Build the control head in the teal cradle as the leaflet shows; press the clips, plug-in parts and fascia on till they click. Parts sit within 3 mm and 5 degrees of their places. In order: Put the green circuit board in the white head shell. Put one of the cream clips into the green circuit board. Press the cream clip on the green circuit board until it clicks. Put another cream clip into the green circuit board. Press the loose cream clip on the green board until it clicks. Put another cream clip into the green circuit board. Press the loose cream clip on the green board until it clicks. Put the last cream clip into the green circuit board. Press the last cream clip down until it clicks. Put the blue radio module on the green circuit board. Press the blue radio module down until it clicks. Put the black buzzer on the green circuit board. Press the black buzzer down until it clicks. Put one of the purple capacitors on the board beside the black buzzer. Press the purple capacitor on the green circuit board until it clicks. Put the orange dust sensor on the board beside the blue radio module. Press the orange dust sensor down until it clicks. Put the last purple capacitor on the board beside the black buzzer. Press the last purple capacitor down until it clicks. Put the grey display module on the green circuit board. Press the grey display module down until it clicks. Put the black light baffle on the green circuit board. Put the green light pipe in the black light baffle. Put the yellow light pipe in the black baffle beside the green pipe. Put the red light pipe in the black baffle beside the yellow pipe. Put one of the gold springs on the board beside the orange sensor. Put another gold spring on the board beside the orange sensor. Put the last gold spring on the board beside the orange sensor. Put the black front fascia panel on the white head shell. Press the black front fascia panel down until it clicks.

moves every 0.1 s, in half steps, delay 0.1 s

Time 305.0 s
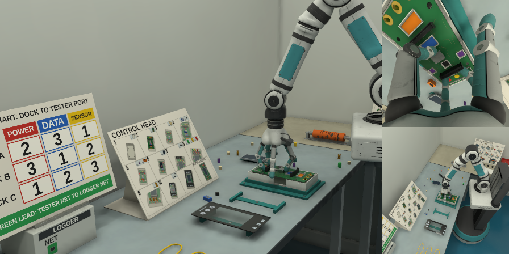C515 R574646633503600498419503558066t500459647i595469643m524533646r476533646l402468642e617494618

R503516502
R503518499
R503516499
R502512501
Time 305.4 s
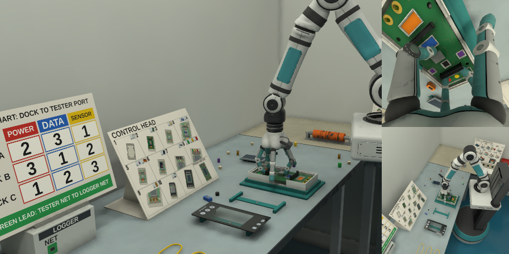C515 R574650633503600498419504558066t500459647i595469643m524533646r476533646l402468642e614496620

R502510501
R502508501m499490497r501491498
R503504499
R503502499
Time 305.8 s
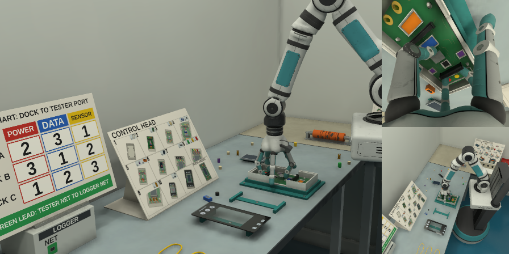C515 R574652634503600498419504558066t500459647i595469643m524533646r476533646l402468642e612497620

hold
R502500501
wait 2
Rt500507498i502499499m500495499r500496499l499500499
Rt500500499i501500500m500500501r500500501l499500500
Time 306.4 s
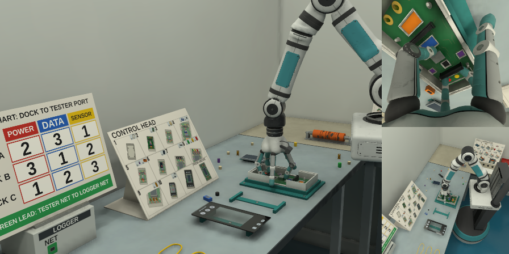C515 R574653633503600498419504558066t500459647i595469643m524533646r476533646l403469642e612497620

Rt500499500m500501500r500501500
Rm501501500r499501500
Rt500499500
Ri502499499m501501500r498501500
Rt500497500i504498497m503503500r497503500l498499499
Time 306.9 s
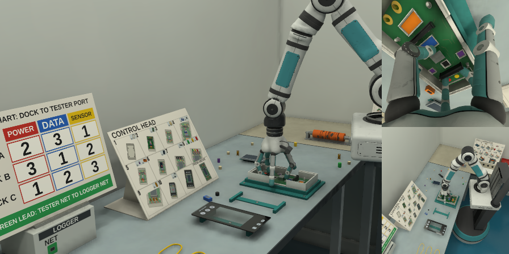C515 R574653633503600498419503558069t500456647i594470644m525534646r476534646l402469641e612497620

hold
Ri503499498m503503500r497503500l498499499
Rr498503500
R502492501m502502500
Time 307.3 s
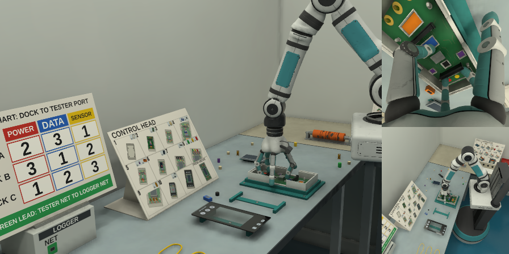C515 R574653633503600498419503558075t500454647i598468641m527536646r473536646l400467640e612497620

R502480501i501500499l499500499
R503472502i505499497m499500500r501500500l495498496
R504470501t500501499i509497493r501499500
R503476499i510497492l489496491
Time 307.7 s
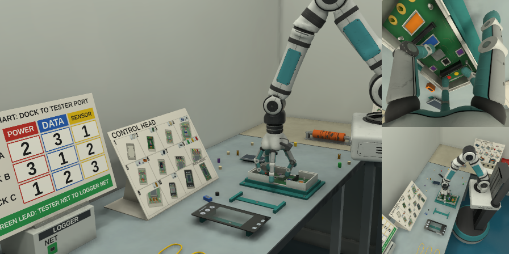C515 R574649634503600498419503558077t500454647i601467639m528537646r473538646l401468640e616494619

Rt500501500i508497493
Ri506498494l493498494
Ri504498496
R502498501i503499497l496499497
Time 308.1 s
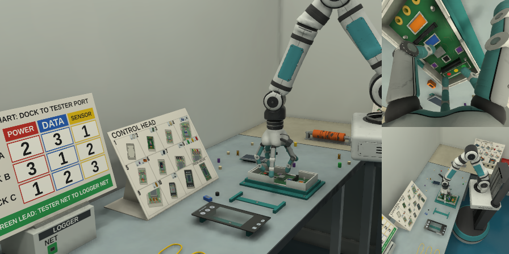C515 R574646633503600498419504558075t500455647i610464631m527537646r473537646l394466636e617494618

R502494508t500504500m499498501r502498501l493498493
R501486520500504500500t500507500m496495501r504495501
R500478542500508500500t500510500m495492500r505492500
R500472570502510501500t500511500m493491500r506491500
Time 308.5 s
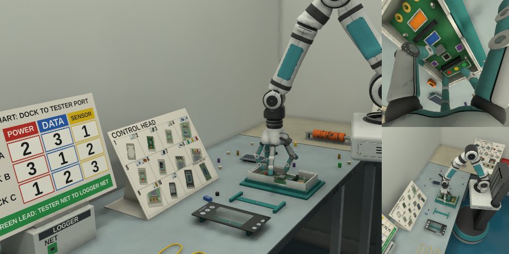C515 R574645636503600498420504560067t500460647i612463629m525534647r475534647l392465634e619493620

R499476597502514501500t500511500m493491500r507491500
R499488614500518500500t500511500m493491500r507490500
R497496624500518500500t500506500m494491500r507491500
R497498627503518499500t500505500m497495500r503495500
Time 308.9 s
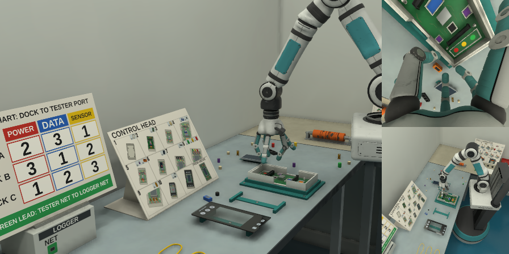C515 R573641658502600498427503569041t500473647i612463629m517524647r483523647l392465634e620495630

R497498627504518501500t500502499m499498499r501498499
R497498624504518501500t500504499i498501502m499498499r501498499l497499497
R497498624502518501500t500501500i501500500l496499496
R496500626502518501500m499499500r501499500
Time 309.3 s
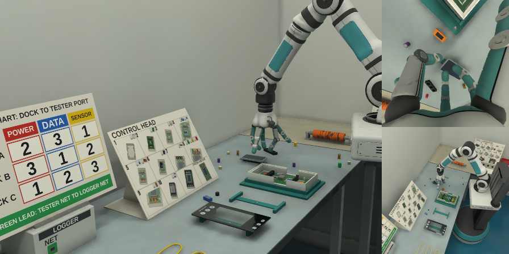C515 R572641686502600499437502578031t500478646i612464630m514519646r486519646l392465634e619502643

R496500626503518499500l496499496
R497498624503518499500
R497500624502518501500
R495504623503518502500
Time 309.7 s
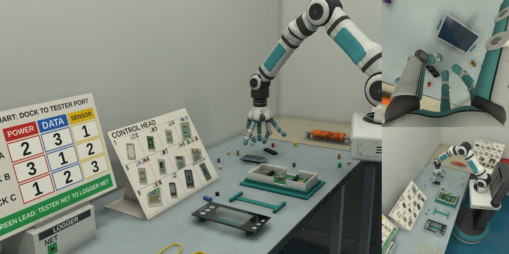C515 R571641714502600498449502586030t500477647i613463629m514519646r486519646l392465634e618513657

R495516623503518502500l496498497
R496530621502518501500
R498540613502518501500l496499496
R497542595503516502500l497499497
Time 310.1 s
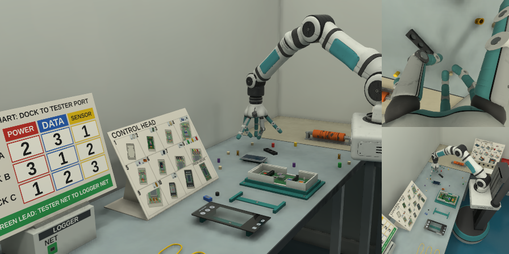C515 R570646741501600498461502592030t500477647i613463629m514519646r486519646l390464632e616532671

R498534567504510501500
R498522538503506499500
R499510516
hold
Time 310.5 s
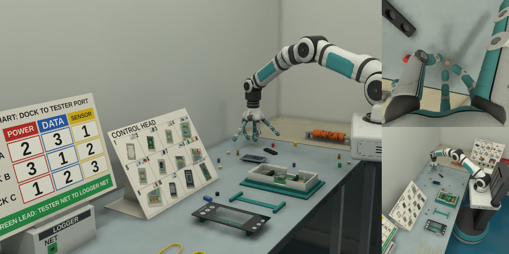C515 R570653755501600499468501595030t500477647i613463629m514519646r486519646l388463629e616545676

R499498497502500501500
hold
hold
hold
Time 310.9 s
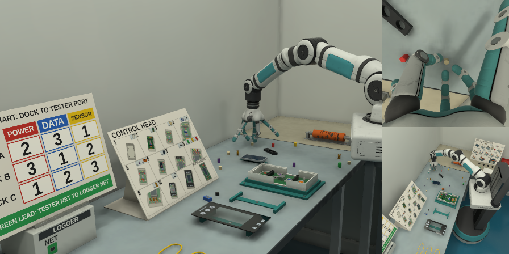C515 R569653755500600500468500595030t500477647i613463629m514519646r486519646l388463629e616545676

hold
R499496494
hold
hold
hold
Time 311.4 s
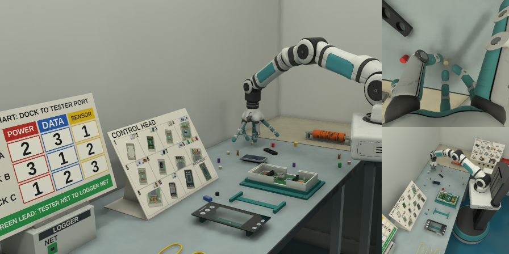C515 R569653754500600500468500595030t500477647i613463629m514519646r486519646l388463629e616545676

R501504503t500503500m498498500r502498500
R499512504t500505500m497496500r503496500
R501518503t500505500
R502518501t500505500m497496500r503496500
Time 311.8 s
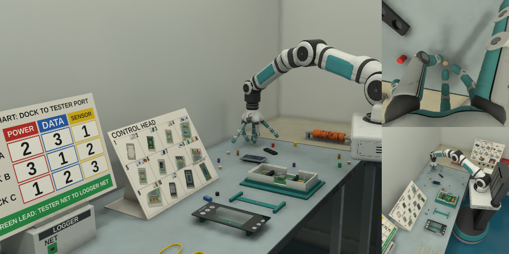C515 R569656755500600500468500595023t500481647i613463629m512516646r489516647l388463629e615548677

R500512500t500505500m497496500r503496500
R501506498t500505500m497496500r503496500
Rt500505500m497496500r503496500
Rt500505500m497496500r503496500
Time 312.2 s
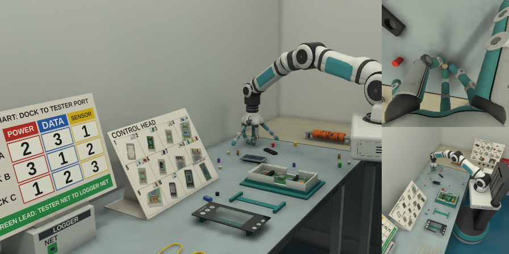C515 R569658756500600500468500595012t500487647i613463629m508512647r491512647l388463629e615549677

Rt500501500m497496500r500499500
Rt500502499m499499499r501498499
Rt500504497i498500502m499498498r502497497l502501502
Ri497501503r503497498l504501504
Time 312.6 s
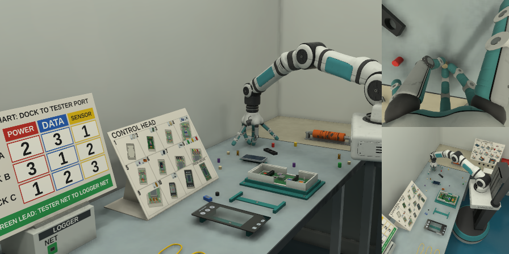C515 R569658756500600500468500595010t500488647i613463629m508510647r492511647l388464630e615549677

Rt500504498i497501503r502497498l505502504
R501490496i497501502
R500480493500498500500
R500460476500494500500i499500501l502500501
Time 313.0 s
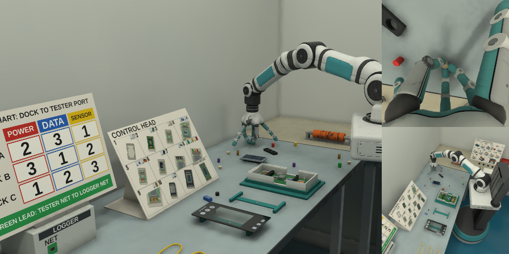C515 R569656755500600500467500594010t500488647i609465633m508511647r492512647l393466634e615548677

R502444455501488498500i497501502
R502430426502480497500
R503430400501474496500
R504442379502470494500
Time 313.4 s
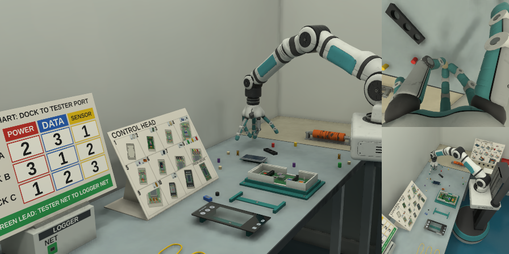C515 R569643740502600501454500589010t500488647i605466635m508511647r492512647l394465635e616527667

R504460367502468494500
R505478362500466493500
R505490362500466493500
R505496362500468493500
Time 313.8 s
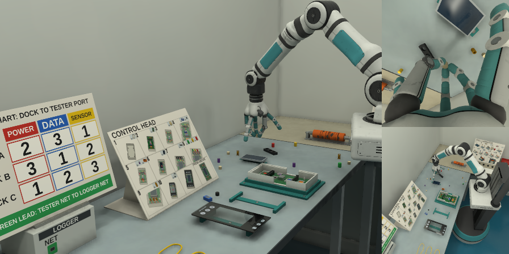C515 R570637711506600504433501575010t500488647i605466635m508511647r492512647l394465635e617508651

R505498362498468492500
R504498364497466493500
R504500364497466493500
R504502364498468492500
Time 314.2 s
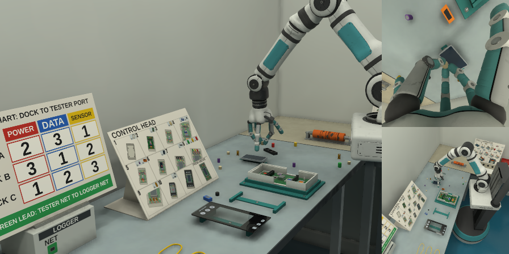C515 R571637681510599506417505555010t500488647i605466635m508510647r492512647l394465635e618499635

R503506366498468492500
R504520374497468493500
R506534385497470493500
R504540413496478495500
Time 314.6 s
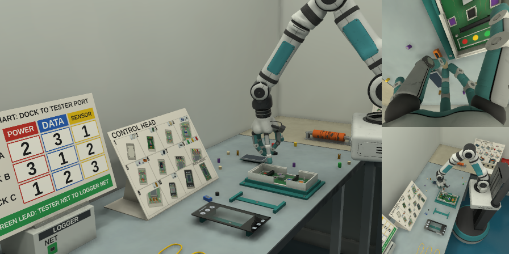C515 R571642653514599509406510534010t500488647i605466635m508510647r492512647l394465635e615496623

R502542441497486498500
R503532471498492499500
R501516491
R503506499
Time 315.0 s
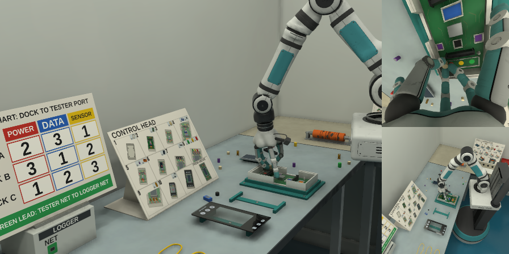C515 R572649645515598509404512527010t500488647i605466635m508510647r492512647l394465635e610499621

Rm498499499
hold
hold
hold
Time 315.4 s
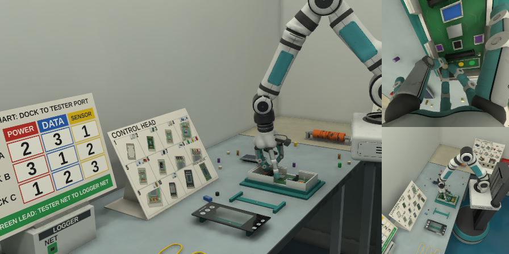C515 R572649645515598509404512527010t500488647i605466635m507511647r492512647l394465635e610499622

hold
R502498504
hold
R503500502
hold
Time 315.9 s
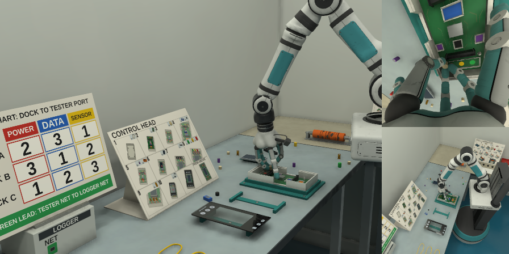C515 R572649645515599509404512527010t500488647i605466635m507511647r492512647l394465635e610499622

hold
R506498502
R511500502
R511502502
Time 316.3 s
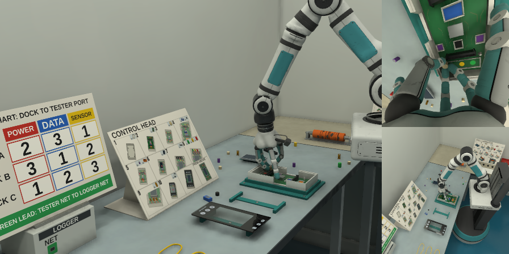C515 R572649646515599509404512527010t500488647i605466635m507511647r492512647l394465635e610499622

R506504502
R504506501
R503508499
R503508499
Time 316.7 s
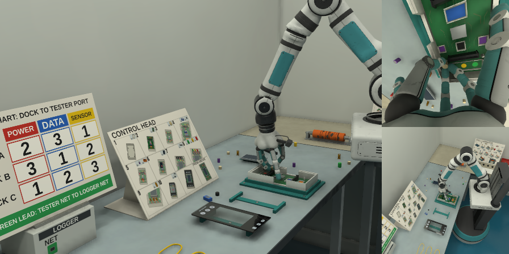C515 R573651646515598509404512527010t500488647i605466635m507511647r492512647l394465635e609500623

R502506501
R502504501
hold
hold
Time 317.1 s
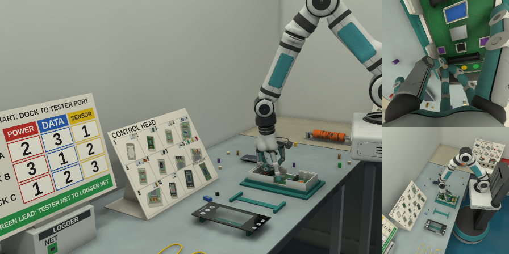C515 R573652646515598509404512527010t500488647i605466635m507511647r492511647l394465635e608500623

R503502499t500503499r501498499
Rt500501500m500499500r500499500
Rt500499500m501500500r500501500
Rm501501500r500501500
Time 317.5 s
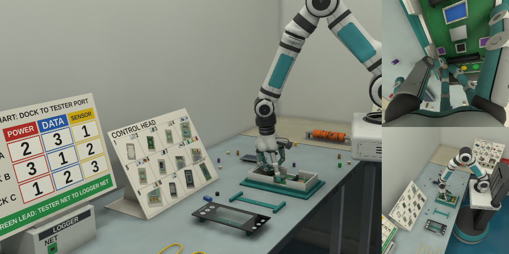C515 R573652646515599509404512527010t500487648i605466635m507510646r491511647l394465635e608500623

Rm502502500
Rt500499499r499502500
R500500500t500497499m503504501r498504500
Rm503504501
